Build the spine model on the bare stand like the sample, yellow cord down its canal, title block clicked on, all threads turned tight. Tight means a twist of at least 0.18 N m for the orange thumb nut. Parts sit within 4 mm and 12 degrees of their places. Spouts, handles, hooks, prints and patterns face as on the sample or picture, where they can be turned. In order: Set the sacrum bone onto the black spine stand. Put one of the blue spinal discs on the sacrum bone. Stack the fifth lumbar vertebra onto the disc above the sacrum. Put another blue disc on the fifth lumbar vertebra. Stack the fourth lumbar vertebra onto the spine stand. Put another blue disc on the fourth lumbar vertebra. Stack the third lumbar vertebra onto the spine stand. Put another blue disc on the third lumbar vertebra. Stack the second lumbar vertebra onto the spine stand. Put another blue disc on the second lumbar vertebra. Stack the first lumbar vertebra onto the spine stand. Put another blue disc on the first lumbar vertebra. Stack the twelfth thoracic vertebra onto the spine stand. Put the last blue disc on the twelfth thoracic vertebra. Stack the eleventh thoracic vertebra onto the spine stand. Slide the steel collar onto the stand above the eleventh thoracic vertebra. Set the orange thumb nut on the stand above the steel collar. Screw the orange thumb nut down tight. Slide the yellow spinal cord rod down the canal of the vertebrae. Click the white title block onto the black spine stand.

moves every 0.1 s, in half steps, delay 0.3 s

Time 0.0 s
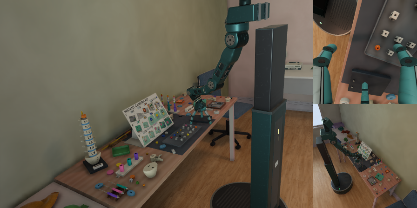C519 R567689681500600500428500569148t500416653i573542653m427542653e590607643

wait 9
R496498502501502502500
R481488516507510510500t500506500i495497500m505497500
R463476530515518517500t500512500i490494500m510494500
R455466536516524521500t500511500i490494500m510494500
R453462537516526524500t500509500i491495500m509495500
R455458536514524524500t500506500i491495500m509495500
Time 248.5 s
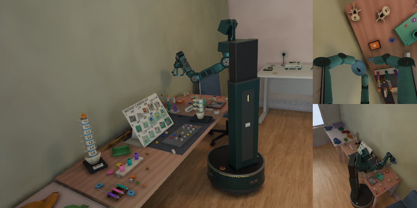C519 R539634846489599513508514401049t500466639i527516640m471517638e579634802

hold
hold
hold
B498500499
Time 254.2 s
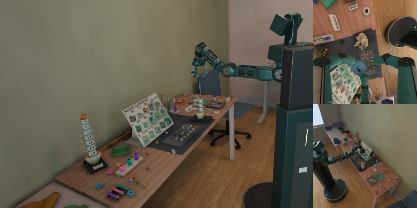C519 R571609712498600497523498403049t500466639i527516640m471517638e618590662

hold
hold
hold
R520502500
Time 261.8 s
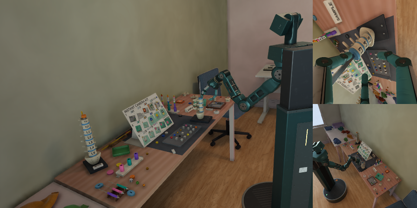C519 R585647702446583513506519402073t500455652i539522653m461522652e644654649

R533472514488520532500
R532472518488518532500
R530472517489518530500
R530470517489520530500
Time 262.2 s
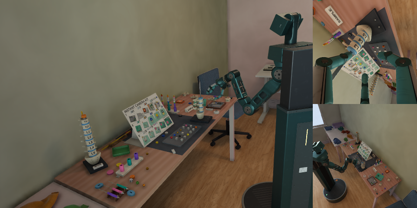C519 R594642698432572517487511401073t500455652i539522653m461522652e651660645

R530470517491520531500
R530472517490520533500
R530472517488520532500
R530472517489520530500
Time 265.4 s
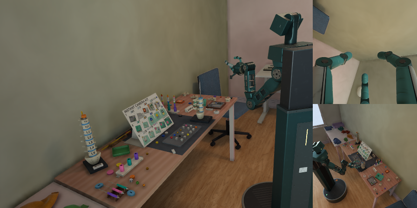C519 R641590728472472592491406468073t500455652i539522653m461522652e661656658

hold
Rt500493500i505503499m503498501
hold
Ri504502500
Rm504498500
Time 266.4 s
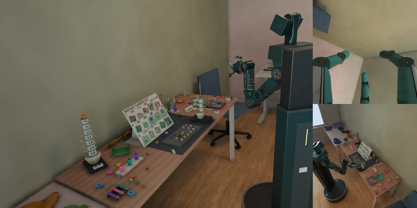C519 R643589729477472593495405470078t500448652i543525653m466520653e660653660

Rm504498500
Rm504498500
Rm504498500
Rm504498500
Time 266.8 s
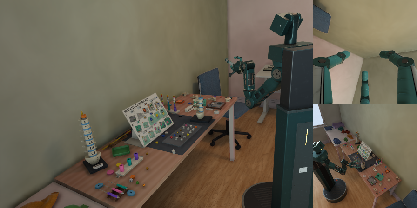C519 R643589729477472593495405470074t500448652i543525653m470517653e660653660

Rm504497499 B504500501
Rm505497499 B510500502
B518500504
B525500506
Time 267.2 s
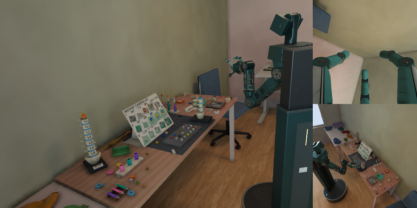C519 R643589729477472593495405470071t500448652i543525653m475515653e660653660

B532500508
B538500510
B545501512
B551501513
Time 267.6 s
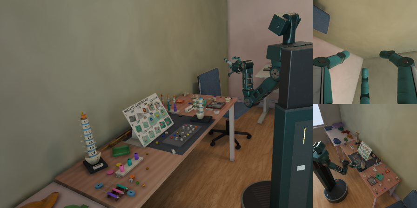C519 R641589735477472593496405470067t500448652i543525653m479512652e659653666

B557501513
B561501513
B565501515
B569501515
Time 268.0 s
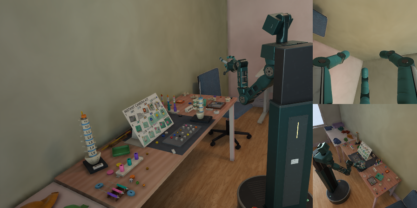C519 R634589751473472592497405470067t500448652i543525653m480512652e654653683

B572501516
B573501517
B575501518
B577501518
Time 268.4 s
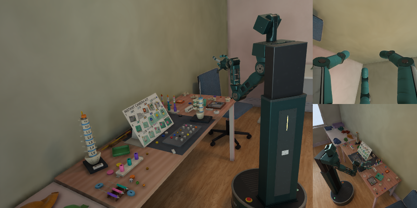C519 R625589776470472591498405470067t500448652i543525653m480512652e648653708

B576501518
B576501518
B573501517
B571501517
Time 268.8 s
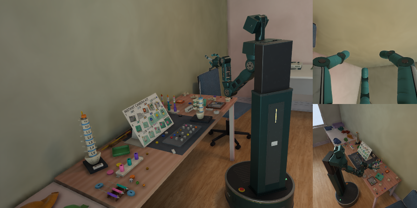C519 R613589803465472589499405470067t500448652i543525653m480512652e639653737

B568501516
B565501515
B561501514
B556501513
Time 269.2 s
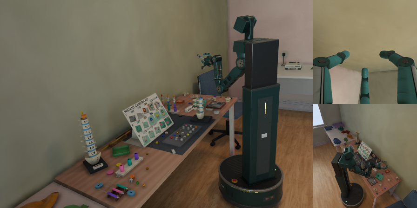C519 R599589830461472588501405470067t500448652i543525653m480512652e628653765

B550501511
B544501510
B538501508
B531501506
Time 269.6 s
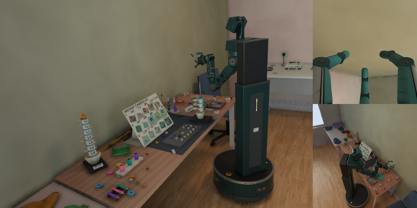C519 R586589852457472586502405470067t500448652i543525653m480512652e618653788

B524500504
B517500503
B510500502
hold
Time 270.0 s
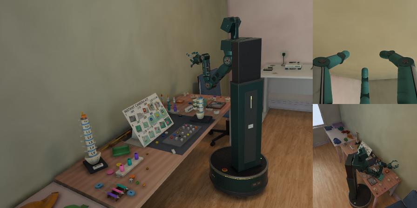C519 R577589866455472585503405470067t500448652i543525653m480512652e611653802

hold
hold
hold
hold
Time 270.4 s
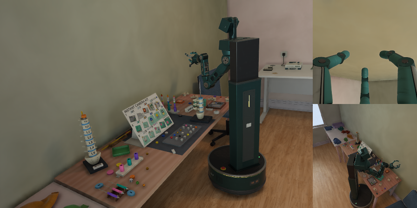C519 R575589870454472584503405470067t500448652i543525653m480512652e610653807

R495520504494508511500
R490538503488516521500
R486550502485520526500
R487548500483520528500
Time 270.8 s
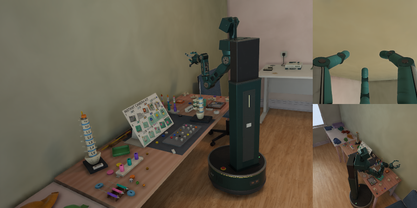C519 R575589869454472584503405470067t500448652i543525653m480512652e610653806

R486550502485522529500
R488550503486522527500
R489550501485520526500
R489548501485520526500
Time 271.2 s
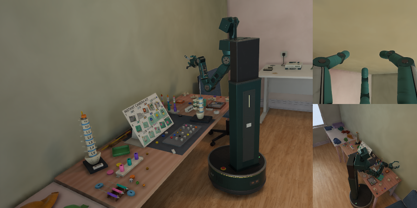C519 R573598870470474592516404478067t500448652i543525653m480512652e609658798

R487548500486520527500
R486550502485520529500
R488550503483520528500
R488548503485520526500
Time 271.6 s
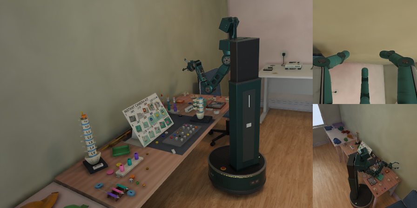C519 R571608871489480597532407484067t500448652i543525653m480512652e608661792

R490548503485520526500
R489548501485520529500
R489546504485520529500
R489548504485520526500
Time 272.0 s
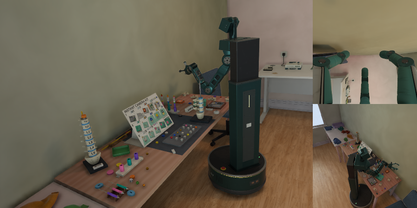C519 R569619871507490599548413488067t500448652i543525653m480512652e607662789

R488548503485520526500
R488546503483520528500
R489546504485520529500
R489548504485520529500
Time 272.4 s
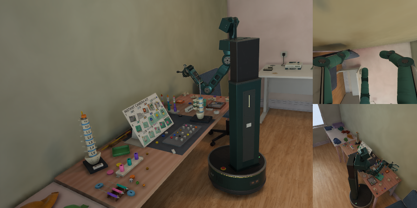C519 R567629872522503597563423488067t500448652i543525653m480512652e605660788

R489548504485520526500
R489546504485520526500
R489548504485520529500
R489548504485520529500
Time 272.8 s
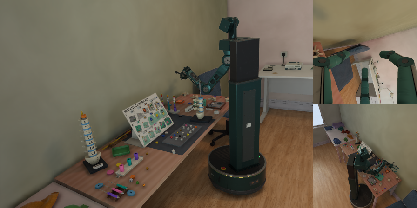C519 R565640872534519592575435486067t500448652i543525653m480512652e602659789

R492548504483520528500
R492546504485520526500
R489546504486518527500
R489548504486520527500
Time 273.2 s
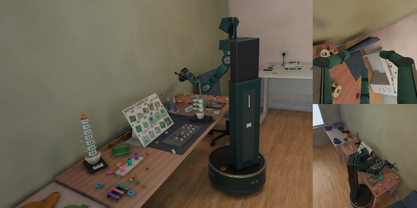C519 R563650873542536583584449480067t500448652i543525653m480512652e600656791

R491548505483520528500
R491546505483520528500
R491546505485520529500
R491548505486520527500
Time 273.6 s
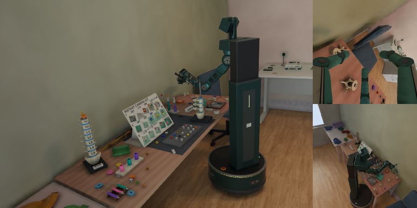C519 R561661874544553572589464472067t500448652i543525653m480512652e599654794

R492548504486520527500
R492548504486520527500
R492548504485518529500
R492544504485518526500
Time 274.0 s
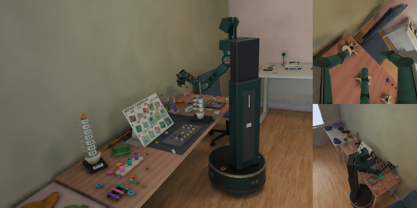C519 R559671874542569559590478462067t500448652i543525653m480512652e599653797

R495528503490512515500
hold
hold
hold
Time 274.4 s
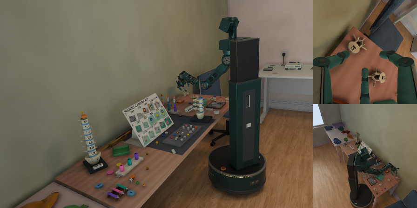C519 R557681875535582546587490451067t500448652i543525653m480512652e601652799

hold
R502500504
R501502508
R501502511
R501504511
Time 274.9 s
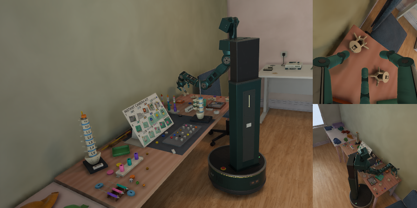C519 R557682875534583544586492450067t500448652i543525653m480512652e601652800

R503504512500502500500
R503502512
R503502512
R501504511
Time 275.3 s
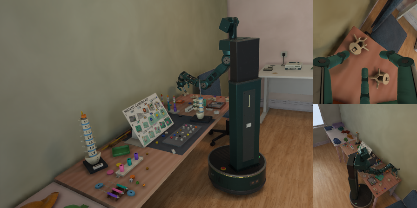C519 R557683877534583544586492450067t500448652i543525653m480512652e601651801

R501502511
R501502511
R501502511500502500500
R501504511
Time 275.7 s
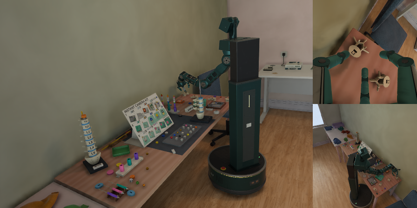C519 R557684879534583543586492449067t500448652i543525653m480512652e601650802

R501504511
R501504511
R503504510
R501508508
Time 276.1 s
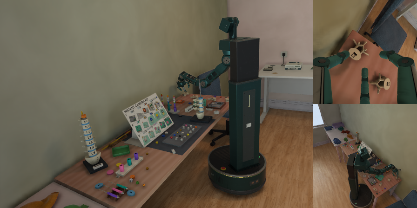C519 R558684881535583543585492448067t500448652i543525653m480512652e600649804

R501510508
R501510506
R501508506500502503500
R501510506
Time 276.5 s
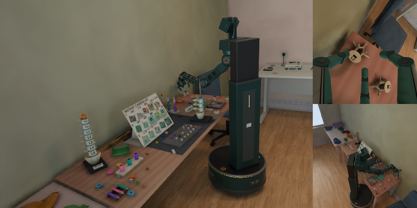C519 R558685884535583543585492448067t500448652i543525653m480512652e600648805

R502510507
R499510507
R499510507
R501510506
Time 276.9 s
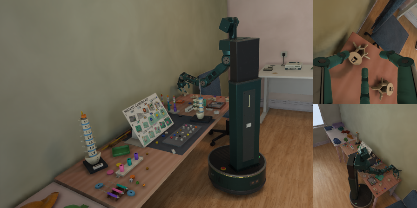C519 R558688885534584543585492447067t500448652i543525653m480512652e600648806

R502510507
R502510504
R500510503
R500512500
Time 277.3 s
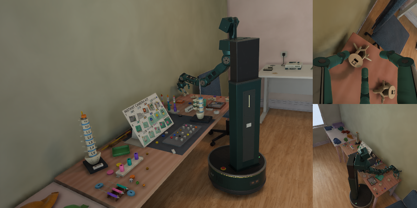C519 R558690887534584543585492447067t500448652i543525653m480512652e600647807

R500512500
R500512500
R500512500
R500512500
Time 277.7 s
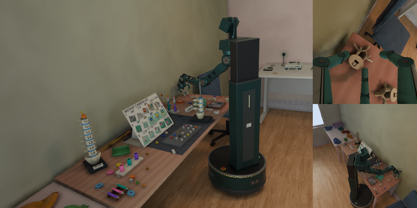C519 R558692887534584543585493447067t500448652i543525653m480512652e600647807

R501514498
R500512500
R500512500
R500508500
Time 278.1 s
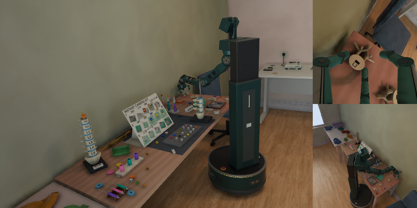C519 R558694887534584543585492447067t500448652i543525653m480512652e601647807

hold
hold
R500500500
hold
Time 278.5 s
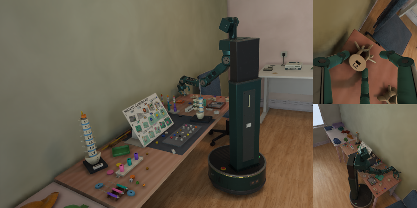C519 R558697887534584543585492447067t500448652i543525653m480512652e601647807

Rt500507500m505497500
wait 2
Rt500507500m505497500
Rt500509500m507496499
Rt500512499m510494497
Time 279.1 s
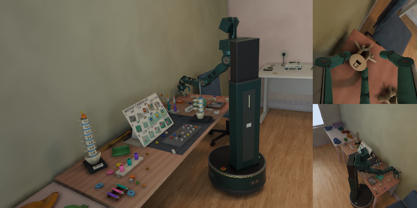C519 R558697887534584543585492447063t500452652i543525653m482510653e601647807

Rt500513499m511493495
Rt500514498m513493493
Rt500515497
hold
hold
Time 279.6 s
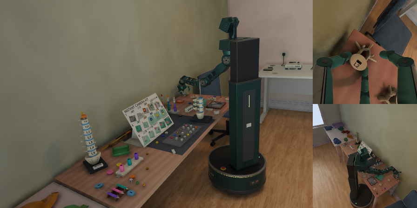C519 R558697887534584543585493447061t500454653i543525653m482510654e601647807

R507482498
R512460497
R526436500501500498500
R541426506500498497500
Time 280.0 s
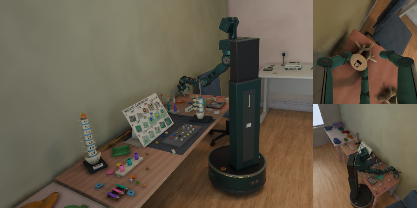C519 R558697887534584543585493447061t500455653i543525653m482510654e601647807

R561428520498492499500
R574436535498486499500
R581444546500484500500
R581446548500484500500
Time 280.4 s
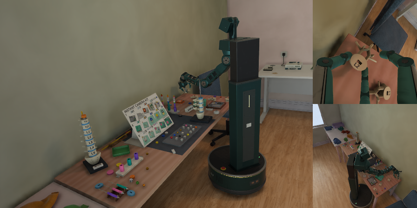C519 R563686887534583543585492448061t500455653i543525653m482510654e603650806

R581448548500484500500
R581446548500484500500
R583448547498484499500
R583446550500484497500
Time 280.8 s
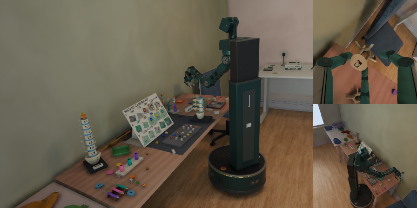C519 R577675894530584546590492456061t500455653i543525653m482510654e612651811

R583446550501484498500
R581448548500486500500
R583448547500486500500
R583446547500484500500
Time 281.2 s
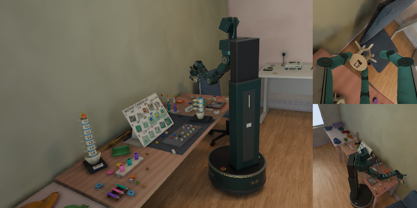C519 R596662906524583550595491469061t500455653i543525653m482510654e621648820

R583448547500484500500
R581448548500484500500
R583448550500484500500
R581446548500484500500
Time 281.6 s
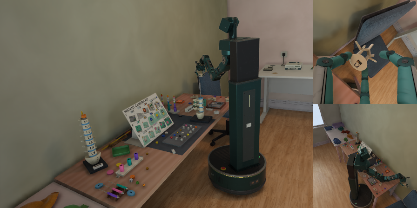C519 R613651916518583552597491479061t500455653i543525653m482510654e631640829

R581446548500484500500
R581448546500484500500
R575452541500484500500
R561458532500488500500
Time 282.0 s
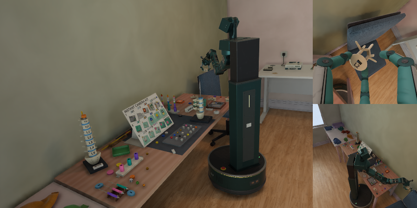C519 R628642925513583554599491489061t500455653i543525653m482510654e643628838

R536476518502494501500
R512492507
hold
hold
